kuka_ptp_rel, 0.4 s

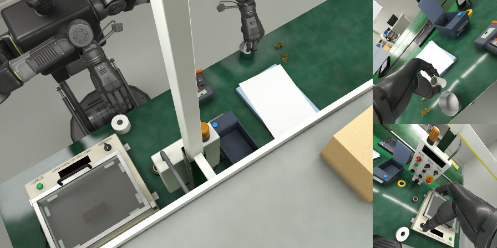R joints 128 8 -84 93 -93 95 -95, 431 69 402, 0 0 -100, 100 0 0, 96, tips 15 -12 123, 21 106 124, 4 106 125, -13 107 122, -28 104 102. L joints -10 65 43 82 83 -80 -39, 366 632 138, 2 1 -100, -97 25 -1, 22, tips 15 -28 124, 23 -64 125, 6 -65 125, -10 -42 56, -22 -42 51. Torso joints 251. Camera 1069 19 1401, -39 16 -91, 52 85 -8

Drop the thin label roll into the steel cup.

R: PTP_REL {A1 -0.02, A2 0.07, A3 0.00, A4 0.04, A5 -0.01, A6 0.00, A7 -0.01}
L: PTP_REL {A1 -1.81, A2 -2.66, A3 4.75, A4 -5.58, A5 -0.09, A6 -2.40, A7 -8.59}
L: GRIP(7.3)
